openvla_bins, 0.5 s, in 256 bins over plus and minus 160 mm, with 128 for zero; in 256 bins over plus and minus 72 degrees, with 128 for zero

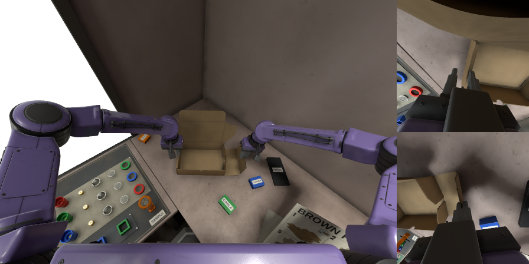R 223 119 749, -21 60 77, 98 15 15, 2. L -117 106 745, 1 61 79, 100 1 -2, 28. Base. Head 0 52. Camera 737, 0 -62 -79

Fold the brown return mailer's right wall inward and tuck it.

75 106 102 128 152 108 0 128 128 128 128 128 128 75 128 128 128 128 128
